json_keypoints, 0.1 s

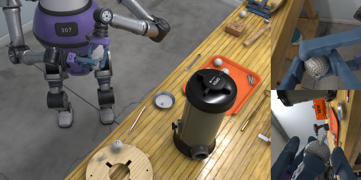R 490 148 151, 34 94 0, -41 15 -90, 58. L 489 149 158, 61 -22 -76, -34 -94 0, 40. Camera 1415 199 1059, -64 9 -76, 11 99 2
{"right": {"points": [450.1, 34.7, 150.7, 506.5, 142.0, 186.0, 474.5, 153.5, 115.6]}, "left": {"points": [416.4, 175.5, 249.8, 479.0, 120.8, 158.1, 499.7, 177.6, 158.2]}}

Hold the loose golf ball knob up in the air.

{"right": {"points": [449.8, 34.2, 151.3, 506.3, 141.5, 186.1, 474.2, 152.8, 115.8]}, "left": {"points": [416.3, 175.4, 250.0, 480.5, 125.3, 158.3, 497.8, 172.9, 158.4]}}
